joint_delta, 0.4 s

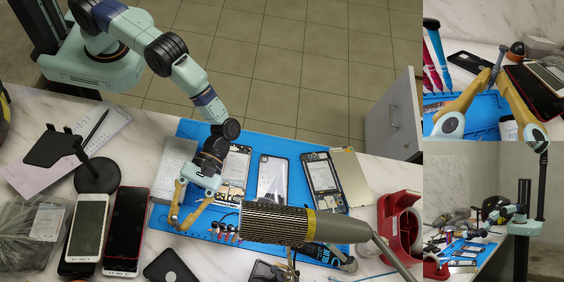R joints 28 79 55 -89 72 -46, 348 -390 61, -25 -94 -22, -97 26 -3, 11. Torso joints 635. Camera 420 -546 719, -6 48 -88, 98 20 4

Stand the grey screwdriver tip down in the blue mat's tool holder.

R500500500501499500528
